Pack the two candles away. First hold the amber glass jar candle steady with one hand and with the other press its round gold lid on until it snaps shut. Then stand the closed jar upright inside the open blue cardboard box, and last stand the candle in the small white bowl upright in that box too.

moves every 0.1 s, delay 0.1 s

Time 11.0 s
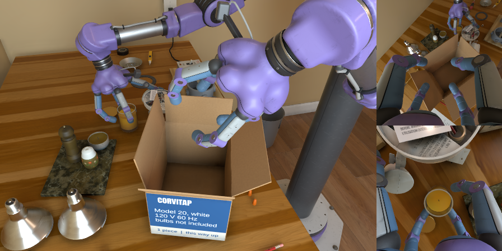C540 R442656454526596492414520453177t500350653i550500679m497547678r449500680 L504583360444575535508463593087t500553679i553500678m500447678r447500678

Ri495500501r505500501
Ri495500501r505500501
Rr505500501
Ri495500501r505500501
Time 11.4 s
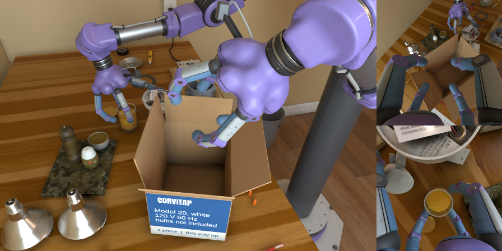C540 R442656454526596492414520453177t500350653i545500681m497547678r455500681 L504583360444575535508463593087t500553679i553500678m500447678r447500678

Ri495500501r505500501
Rr505500501
Ri495500501
Rr505499501
Ri495500501
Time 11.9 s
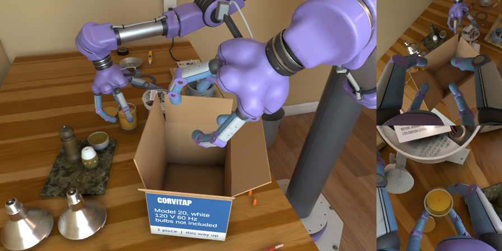C540 R442656454526596492414519453177t500350653i543500684m497547678r457500684 L504582360444575535508463593087t500553679i553500678m500447678r447500678

hold
Ri495500501r505499501
R501500500t500501501i492500501r508499501
R501495500
R501492500i492499501
R501493500
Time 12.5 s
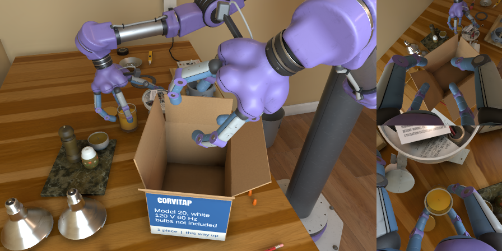C540 R442654454526596492414520453177t500351654i542501687m497547678r457500687 L504583360444575535508463593087t500553679i553500678m500447678r447500678

Ri492498500
R499497500i489498499
hold
hold
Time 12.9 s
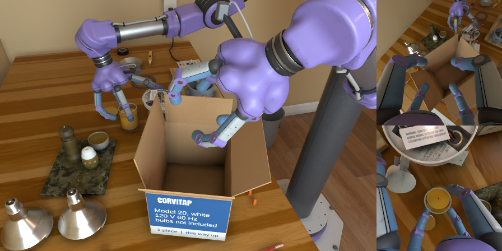C540 R442653454526596492414519453177t500351654i541499689m497547678r457499687 L504583360444575535508463593087t500553679i553500678m500447678r447500678

R499499499500501500500
R497499497501502500500
R496499496502503501500
R496500496502504501500
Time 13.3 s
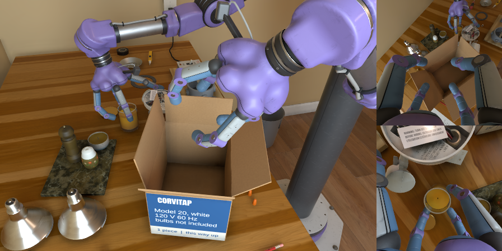C540 R441653453526596492413520455177t500351654i540499689m497547678r456499687 L504583360444575535508463593087t500553679i553500678m500447678r447500678

R496500496502504501500
R496500496501504501500
R496500496501503501500
R496500497501503501500
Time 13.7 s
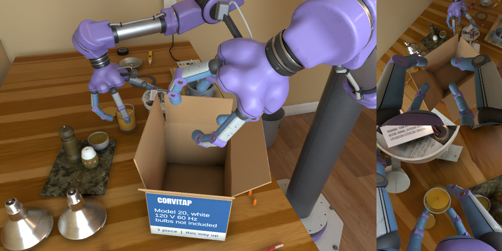C540 R440653451524597493410520461177t500351654i540498689m497547678r456498687 L504582360444575535508463593087t500553679i553500678m500447678r447500678

R497500497501502501500
hold
hold
Rt500502502i503500500m503507501r496500500
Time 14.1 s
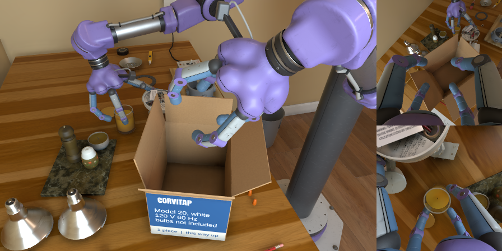C540 R439654451523597493409519463177t500350653i540498689m497547678r456499687 L504583360444575535508463593087t500553679i553500678m500447678r447500678

Ri508501500m503508501r493501499
Ri508502500r493501499
R500501500500501500500t500503502i508502499r493501498
Rt500503502i507500499r493500498
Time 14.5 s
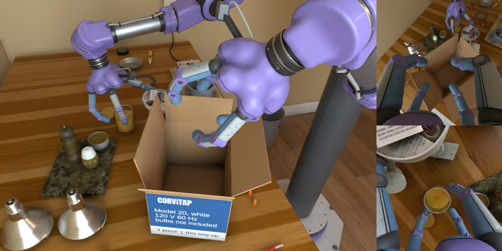C540 R439653451523597493409519463184t500351654i547500689m500554679r450500686 L504582360444575535508463593087t500553679i553500678m500447678r447500678

Ri507499499r496500498
Rt500499500i506499499r500500498
R499502500t500494495i503500498
Rt500494494i500500498
